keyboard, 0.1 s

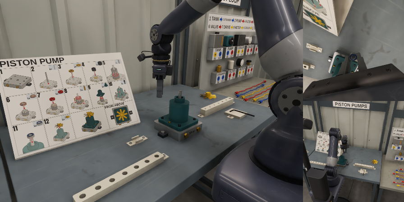R 36 237 742, 0 100 0, 15 0 99, 23. Base. Camera 352, 0 34 94, 100 -1 0

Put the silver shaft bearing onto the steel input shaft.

> d13 r17 s16 x10
